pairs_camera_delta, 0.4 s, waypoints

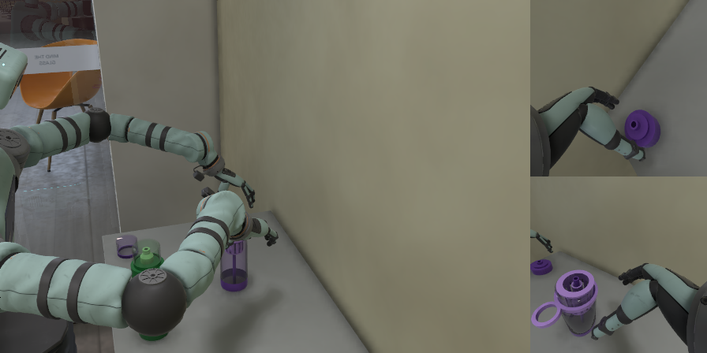R -38 146 1204, -24 55 80, 93 -10 35, 81, tips 13 -10 103, 18 89 104, 3 90 105. L -88 80 1544, -1 91 43, -99 4 -11, 81, tips 13 8 104, 18 -87 105, 3 -88 105. Base. Camera 1606, 1 -90 -43

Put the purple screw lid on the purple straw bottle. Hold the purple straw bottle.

R: position x=+3 y=+77 z=+32 rotation rx=+22.2 ry=-11.3 rz=+3.5 thumb thumb_x=+0 thumb_y=+0 thumb_z=+0 index index_x=+0 index_y=+0 index_z=+0 middle middle_x=+0 middle_y=+0 middle_z=+0 | L: position x=+0 y=+0 z=+0 rotation rx=+0.1 ry=+0.2 rz=+0.1 thumb thumb_x=+0 thumb_y=+1 thumb_z=+0 index index_x=+0 index_y=+0 index_z=+0 middle middle_x=+0 middle_y=+0 middle_z=+0 | base forward=+0 left=+0 turn_left=+0.0
